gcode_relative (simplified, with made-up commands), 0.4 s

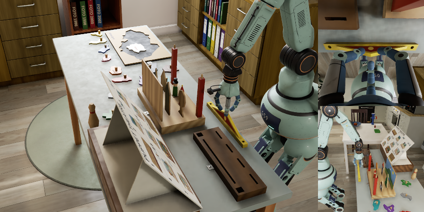R 313 15 941, 0 0 -100, -49 -87 0, 36, tips 0 -25 147, 23 13 147, -23 13 147. Base. Camera 1045 1132 1878, -29 -76 -58, -94 35 1

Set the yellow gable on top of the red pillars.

G91 G1 X-1.9 Y0.6 Z-27.2 A0.0 B0.0 C0.0 S20.6
M100 (thumb) 0.0 6.7 0.0
M100 (index) -3.9 -1.8 0.0
M100 (middle) 3.9 -3.1 0.0
